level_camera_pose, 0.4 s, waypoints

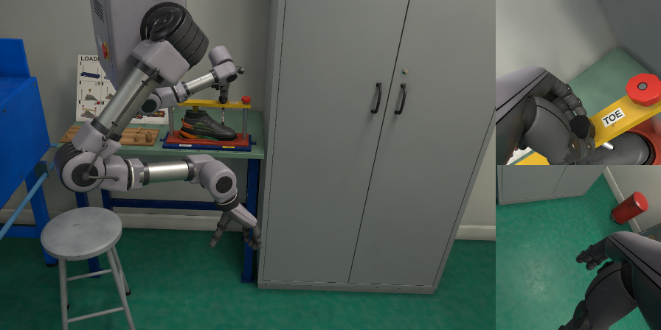R -11 809 944, -22 96 -20, 84 29 47, 96, tips 15 -12 123, 26 105 124, 5 106 125, -16 106 122, -40 102 103. L -68 702 1709, 0 100 0, 3 0 -100, 28, tips 16 -27 124, 22 -68 125, 5 -70 125, -11 -40 62, -27 -38 56. Base. Camera 1691, 2 51 86, 100 -4 0
R497702486478596480584529547096t500500500i500500500m500500500r500500500l500500500 L483676677500600500503500400028t500500500i500500500m500500500r500500500l500500500 B500500500

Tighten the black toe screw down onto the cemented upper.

L483676677500600499427499431013t500478493i499510497m500513496r500499496l500499497
